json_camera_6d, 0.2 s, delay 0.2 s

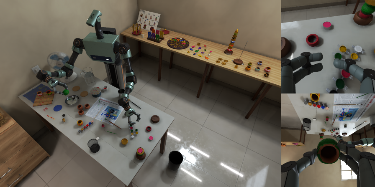R -676 -19 1485, 78 61 10, 41 -63 66, 37, tips 0 -27 146, 12 26 146, -12 27 147. L -37 268 1542, 52 84 17, -74 54 -41, 20, tips 0 19 129, 12 -18 130, -12 -18 130. Base. Camera 1377, -3 -69 -72
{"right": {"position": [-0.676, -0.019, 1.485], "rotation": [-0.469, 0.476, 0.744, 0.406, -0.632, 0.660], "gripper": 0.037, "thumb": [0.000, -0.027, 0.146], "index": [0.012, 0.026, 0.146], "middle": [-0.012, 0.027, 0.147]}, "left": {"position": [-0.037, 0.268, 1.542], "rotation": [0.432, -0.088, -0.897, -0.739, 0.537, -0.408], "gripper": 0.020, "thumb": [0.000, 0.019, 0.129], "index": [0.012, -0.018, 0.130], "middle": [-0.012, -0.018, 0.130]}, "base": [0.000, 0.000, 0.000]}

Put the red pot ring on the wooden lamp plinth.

{"right": {"position": [-0.675, -0.019, 1.484], "rotation": [-0.469, 0.475, 0.744, 0.406, -0.632, 0.660], "gripper": 0.022, "thumb": [0.000, -0.013, 0.142], "index": [0.012, 0.015, 0.144], "middle": [-0.012, 0.015, 0.143]}, "left": {"position": [0.012, 0.270, 1.527], "rotation": [0.311, -0.191, -0.931, -0.762, 0.536, -0.364], "gripper": 0.020, "thumb": [0.000, 0.019, 0.129], "index": [0.012, -0.019, 0.130], "middle": [-0.012, -0.018, 0.130]}, "base": [0.000, 0.000, 0.000]}
